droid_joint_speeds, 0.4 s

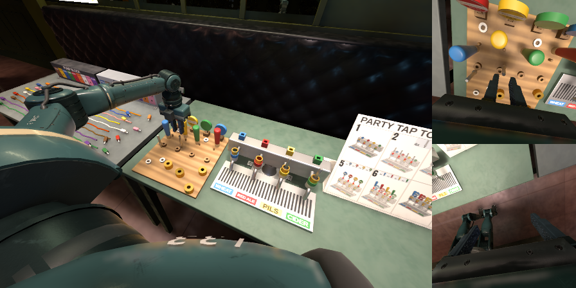R joints 9 111 12 121 -61 97 -147, 309 -368 384, 0 0 -100, 0 -100 0, 110. L joints 64 64 -71 76 80 -83 17, 485 463 121, -1 0 -100, 11 -99 0, 23. Torso joints 437. Base. Head 32 45. Camera 99 43 587, 60 37 -71, 52 -85 0

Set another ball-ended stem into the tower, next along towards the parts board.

[0.00, 0.00, 0.00, 0.00, 0.00, 0.00, 0.00, 0.00, -0.02, -0.01, 0.00, -0.03, 0.00, 0.03, -0.01, 0.79, 0.000, 0.000, 0.000, 0.000, 0.00, 0.00]
